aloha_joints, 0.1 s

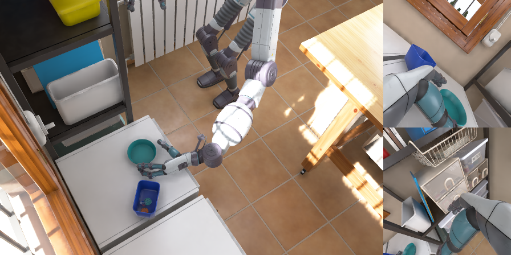R joints 143 27 -114 141 -135 80 14, 579 76 358, 43 68 -59, 68 -68 -29, 119, tips 21 -14 152, 30 130 154, 6 130 155. L joints 47 32 12 58 106 -50 -11, 827 530 41, 45 -85 -28, -89 -45 -7, 119, tips 22 13 152, 30 -128 154, 5 -130 154. Torso joints 424. Camera 1125 1144 1445, -31 -39 -86, -84 54 6
[0.815, 0.558, 0.202, 1.007, 1.852, -0.871, -0.188, 1.00, 0.022, 0.013, 0.152, 0.030, -0.128, 0.154, 0.005, -0.130, 0.154, 2.491, 0.466, -1.987, 2.454, -2.365, 1.402, 0.250, 1.00, 0.021, -0.014, 0.152, 0.030, 0.130, 0.154, 0.006, 0.130, 0.155, 0.424]

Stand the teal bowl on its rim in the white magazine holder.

[0.824, 0.536, 0.190, 1.004, 1.838, -0.852, -0.194, 1.00, 0.022, 0.014, 0.152, 0.030, -0.129, 0.154, 0.005, -0.130, 0.154, 2.491, 0.467, -1.987, 2.454, -2.365, 1.402, 0.250, 1.00, 0.021, -0.014, 0.152, 0.030, 0.130, 0.154, 0.006, 0.130, 0.155, 0.424]
